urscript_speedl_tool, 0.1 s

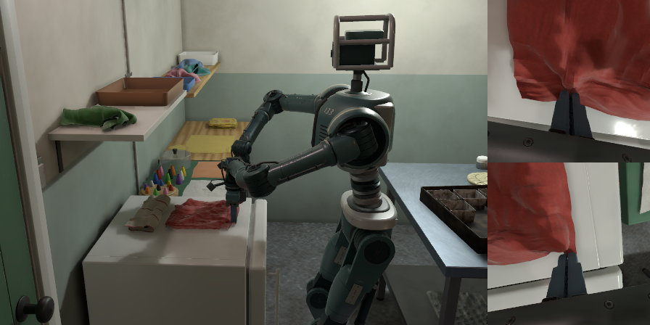R -9 743 1766, 0 100 -1, 5 1 100, 1. L -37 759 1608, 0 100 0, 9 0 100, 2. Base. Camera 773, 0 32 95, 100 0 0

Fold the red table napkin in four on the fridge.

speedl(in_tool([0.000, 0.000, 0.000, 0.00, 0.00, 0.00]), a=5) # right
rq_move(255) # right
speedl(in_tool([0.001, 0.000, 0.000, 0.01, -0.06, 0.00]), a=5) # left
rq_move(236) # left
set_base([0.000, 0.000, 0.00])
